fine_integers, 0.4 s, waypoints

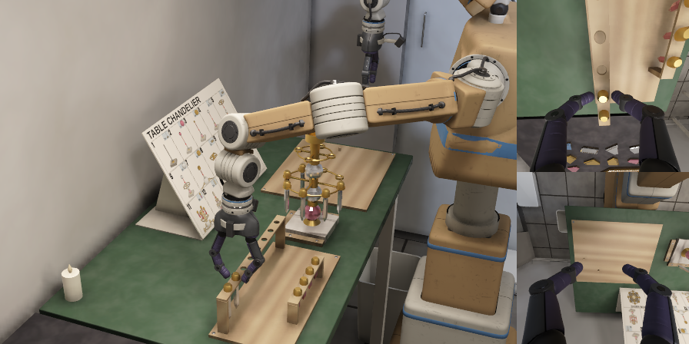R 340 -249 264, 0 0 -100, -1 100 0, 60, tips 0 -39 146, 0 38 147. L 419 511 97, 0 7 -100, -100 0 0, 25, tips 0 21 146, 0 -21 146. Base. Camera -62 1595 934, 33 -83 -45, -93 -37 0
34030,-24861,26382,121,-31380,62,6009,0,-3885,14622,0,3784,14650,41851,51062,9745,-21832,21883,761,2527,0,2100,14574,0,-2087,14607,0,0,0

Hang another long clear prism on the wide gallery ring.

34038,-24858,26377,120,-31378,54,6083,0,-3970,14623,0,3819,14654,41842,51070,9750,-21835,21886,759,1367,0,1528,14573,0,-1513,14606,0,-1,0
